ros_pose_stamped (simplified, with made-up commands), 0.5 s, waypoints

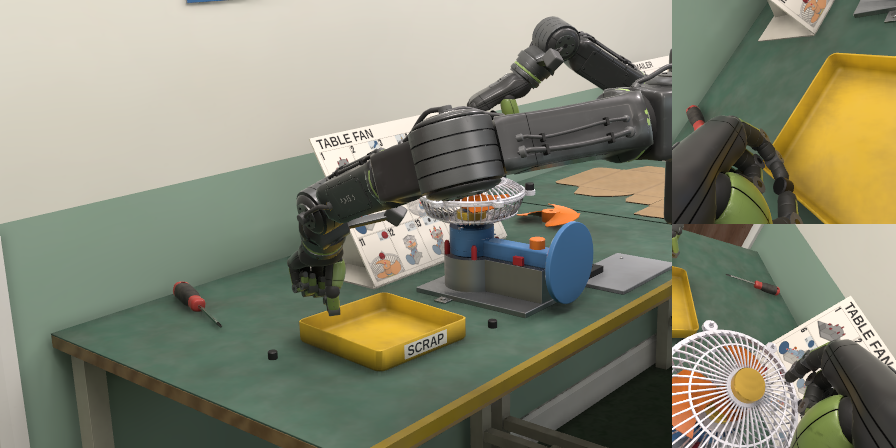R 508 -43 245, 6 5 -100, 76 64 8, 54, tips 15 -1 125, 15 94 126, 6 43 74, -10 40 66, -22 39 59. L 508 374 63, 0 0 -100, -82 58 -1, 3, tips 18 -34 107, 19 -57 108, 7 -45 63, -10 -43 56, -22 -42 51. Base. Camera -455 1348 557, 67 -70 -25, -73 -68 -5
right_pose: {position: {x: 0.5084, y: -0.0432, z: 0.2449}, orientation: {x: 0.422, y: 0.905, z: 0.037, w: 0.016}}
right_gripper: {position: 0.0544}
right_thumb: {thumb_x: 0.0150, thumb_y: -0.0007, thumb_z: 0.1245}
right_index: {index_x: 0.0149, index_y: 0.0941, index_z: 0.1256}
right_middle: {middle_x: 0.0062, middle_y: 0.0433, middle_z: 0.0744}
right_ring: {ring_x: -0.0098, ring_y: 0.0401, ring_z: 0.0658}
right_little: {little_x: -0.0216, little_y: 0.0390, little_z: 0.0592}
left_pose: {position: {x: 0.5080, y: 0.3744, z: 0.0629}, orientation: {x: -0.460, y: 0.888, z: -0.002, w: 0.001}}
left_gripper: {position: 0.0025}
left_thumb: {thumb_x: 0.0183, thumb_y: -0.0336, thumb_z: 0.1065}
left_index: {index_x: 0.0195, index_y: -0.0570, index_z: 0.1081}
left_middle: {middle_x: 0.0066, middle_y: -0.0451, middle_z: 0.0629}
left_ring: {ring_x: -0.0100, ring_y: -0.0433, ring_z: 0.0556}
left_little: {little_x: -0.0218, little_y: -0.0416, little_z: 0.0509}
base: {forward: 0.0000, left: 0.0000, turn_left: 0.000}

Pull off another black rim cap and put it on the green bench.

right_pose: {position: {x: 0.4764, y: -0.0432, z: 0.2276}, orientation: {x: 0.719, y: 0.695, z: 0.011, w: 0.016}}
right_gripper: {position: 0.0540}
right_thumb: {thumb_x: 0.0151, thumb_y: -0.0012, thumb_z: 0.1243}
right_index: {index_x: 0.0148, index_y: 0.0943, index_z: 0.1255}
right_middle: {middle_x: 0.0063, middle_y: 0.0433, middle_z: 0.0738}
right_ring: {ring_x: -0.0099, ring_y: 0.0402, ring_z: 0.0653}
right_little: {little_x: -0.0212, little_y: 0.0390, little_z: 0.0596}
left_pose: {position: {x: 0.4880, y: 0.4560, z: 0.0019}, orientation: {x: -0.507, y: 0.862, z: -0.002, w: 0.003}}
left_gripper: {position: 0.0000}
left_thumb: {thumb_x: 0.0191, thumb_y: -0.0410, thumb_z: 0.1035}
left_index: {index_x: 0.0199, index_y: -0.0486, index_z: 0.1031}
left_middle: {middle_x: 0.0066, middle_y: -0.0447, middle_z: 0.0629}
left_ring: {ring_x: -0.0103, ring_y: -0.0427, ring_z: 0.0556}
left_little: {little_x: -0.0212, little_y: -0.0410, little_z: 0.0510}
base: {forward: -0.0001, left: 0.0001, turn_left: 0.000}
